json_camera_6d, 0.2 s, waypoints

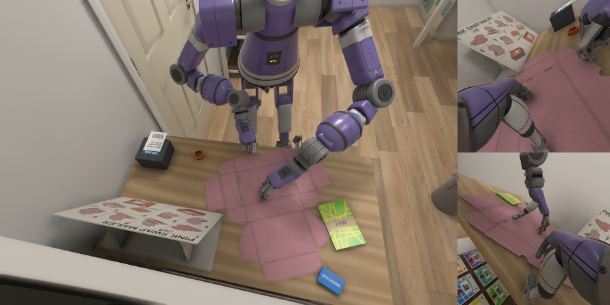R 94 -9 955, 13 69 72, 15 70 -70, 23, tips 16 21 106, 16 73 108, 6 44 74, -10 40 66. L 180 128 864, 8 55 83, 92 -36 15, 96, tips 15 16 121, 21 -106 124, 0 -111 124, -13 -107 122. Base. Camera 828, -10 -53 -84
{"right": {"position": [0.094, -0.009, 0.955], "rotation": [0.980, -0.200, 0.008, 0.149, 0.700, -0.699], "gripper": 0.023, "thumb": [0.016, 0.021, 0.106], "index": [0.016, 0.073, 0.108], "middle": [0.006, 0.044, 0.074], "ring": [-0.010, 0.040, 0.066]}, "left": {"position": [0.180, 0.128, 0.864], "rotation": [-0.382, -0.755, 0.532, 0.921, -0.361, 0.149], "gripper": 0.096, "thumb": [0.015, 0.016, 0.121], "index": [0.021, -0.106, 0.124], "middle": [0.000, -0.111, 0.124], "ring": [-0.013, -0.107, 0.122]}, "base": [0.000, 0.000, 0.000]}

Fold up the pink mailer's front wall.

{"right": {"position": [0.094, -0.008, 0.955], "rotation": [0.980, -0.201, 0.007, 0.149, 0.701, -0.698], "gripper": 0.023, "thumb": [0.016, 0.021, 0.106], "index": [0.016, 0.073, 0.108], "middle": [0.006, 0.044, 0.074], "ring": [-0.010, 0.041, 0.066]}, "left": {"position": [0.183, 0.131, 0.880], "rotation": [-0.367, -0.768, 0.524, 0.922, -0.374, 0.097], "gripper": 0.095, "thumb": [0.015, 0.016, 0.121], "index": [0.021, -0.106, 0.124], "middle": [0.007, -0.101, 0.127], "ring": [-0.013, -0.107, 0.122]}, "base": [0.000, 0.000, 0.000]}
